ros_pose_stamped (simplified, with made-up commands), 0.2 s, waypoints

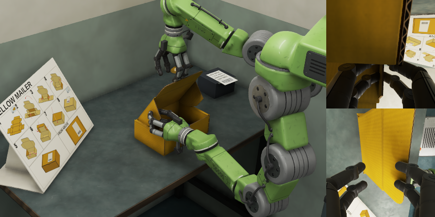R 618 23 1065, 1 0 -100, -100 -1 -1, 50, tips 19 -33 147, 18 33 147, -18 32 147, -18 -33 146. L 614 107 924, 100 -2 -2, 2 100 -2, 0, tips 18 8 145, 18 -4 145, -18 -6 145, -18 7 146. Base. Camera -513 1202 1876, 61 -62 -50, -70 -72 3
right_pose: {position: {x: 0.6179, y: 0.0227, z: 1.0652}, orientation: {x: -0.710, y: 0.704, z: -0.002, w: 0.003}}
right_gripper: {position: 0.0498}
right_thumb: {thumb_x: 0.0186, thumb_y: -0.0330, thumb_z: 0.1469}
right_index: {index_x: 0.0184, index_y: 0.0327, index_z: 0.1467}
right_middle: {middle_x: -0.0184, middle_y: 0.0324, middle_z: 0.1466}
right_ring: {ring_x: -0.0184, ring_y: -0.0331, ring_z: 0.1462}
left_pose: {position: {x: 0.6143, y: 0.1067, z: 0.9244}, orientation: {x: 0.001, y: 0.714, z: -0.011, w: 0.700}}
left_gripper: {position: 0.0000}
left_thumb: {thumb_x: 0.0185, thumb_y: 0.0085, thumb_z: 0.1454}
left_index: {index_x: 0.0184, index_y: -0.0038, index_z: 0.1447}
left_middle: {middle_x: -0.0184, middle_y: -0.0057, middle_z: 0.1453}
left_ring: {ring_x: -0.0184, ring_y: 0.0067, ring_z: 0.1458}
base: {forward: 0.0000, left: 0.0000, turn_left: 0.000}

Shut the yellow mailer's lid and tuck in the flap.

right_pose: {position: {x: 0.5940, y: 0.0221, z: 1.0405}, orientation: {x: -0.707, y: 0.707, z: -0.014, w: 0.013}}
right_thumb: {thumb_x: 0.0186, thumb_y: -0.0332, thumb_z: 0.1471}
right_index: {index_x: 0.0184, index_y: 0.0325, index_z: 0.1468}
right_middle: {middle_x: -0.0184, middle_y: 0.0323, middle_z: 0.1471}
left_pose: {position: {x: 0.6141, y: 0.1068, z: 0.9243}, orientation: {x: 0.003, y: 0.714, z: -0.010, w: 0.700}}
left_thumb: {thumb_x: 0.0182, thumb_y: -0.0135, thumb_z: 0.1334}
left_index: {index_x: 0.0184, index_y: 0.0312, index_z: 0.1178}
left_middle: {middle_x: -0.0184, middle_y: 0.0234, middle_z: 0.1271}
left_ring: {ring_x: -0.0184, ring_y: -0.0292, ring_z: 0.1199}
base: {forward: 0.0000, left: -0.0001, turn_left: 0.000}
